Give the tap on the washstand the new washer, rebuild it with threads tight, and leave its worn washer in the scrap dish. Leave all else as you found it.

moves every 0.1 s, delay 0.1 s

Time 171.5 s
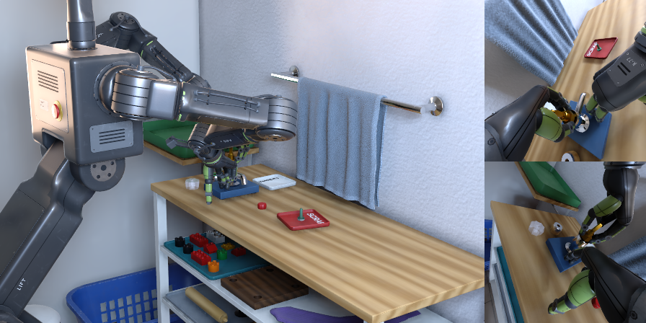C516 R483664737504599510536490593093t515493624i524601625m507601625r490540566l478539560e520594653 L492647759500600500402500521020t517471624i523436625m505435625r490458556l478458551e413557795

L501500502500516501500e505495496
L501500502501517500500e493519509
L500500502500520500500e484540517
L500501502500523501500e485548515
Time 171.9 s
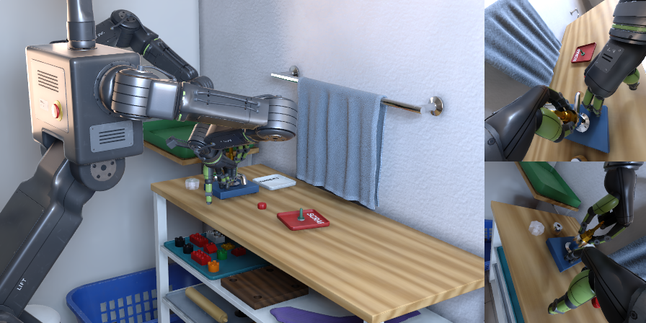C516 R483664737504599510536490593093t515493624i524601625m507601625r490540566l478539560e520594653 L492647759500600501412500547020t516472624i524437625m505436625r490457556l478458551e411563797

L500501501499524501500e489548510
L500501501499525501500e497544503
Rm499490501 L500501501500532501500e505542497
L500502501501543501500
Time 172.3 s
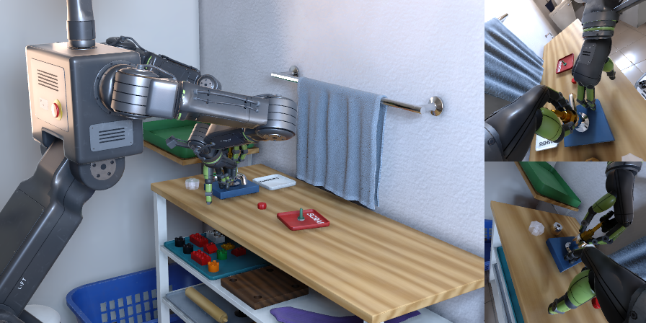C516 R483664737504599510536490593093t515493624i524601625m506601625r490540566l478539560e520594653 L492647759500600500438500578020t516471624i524437625m505436625r490457556l478458551e409582799

Rm499489502 L500502501500551501500
L500502500500556501500
L500501500500557502500
L499501500500557502500t499480494e550496461
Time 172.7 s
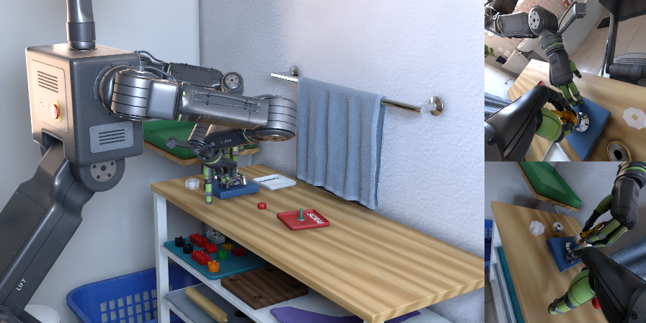C516 R483664737504599509536490593093t515493624i524601625m506602625r490540566l478539560e520594653 L492647760501600500513500599020t516471624i524437625m505436625r490457556l478458551e426588788

Rm500488502 L499501499500544501500
L499500499501521501500
hold
hold
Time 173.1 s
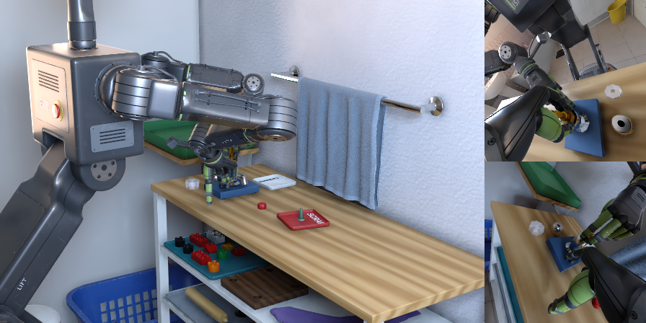C516 R483664737504599509536490593093t515493624i524601625m506601625r490540566l478539560e520594653 L492647760501600500550500586020t514472624i524438625m505436625r490457556l478458551e436587780

L499500500500500501500t501484496i498508498m501506498
Rm499488503 Lt501495499i499502499m500502499
Lt501501500i500499500m500499500
Lt500503500i500497500m499497500
